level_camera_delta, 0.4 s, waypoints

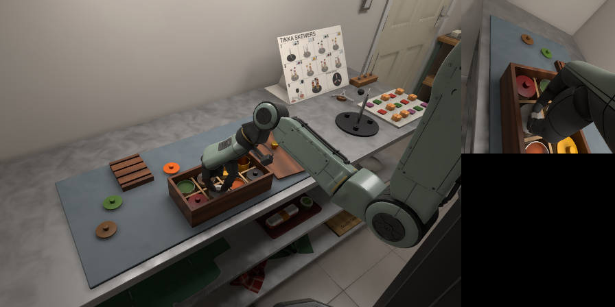R -4 622 603, 0 100 0, -100 0 1, 4, tips 19 40 148, 21 72 150, 8 54 76, -14 52 68. Base. Camera 704, 3 64 77, 100 -5 0

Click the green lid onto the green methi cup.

R483479499500500500502t500499500i500501500m500500502r500499503 B500500500
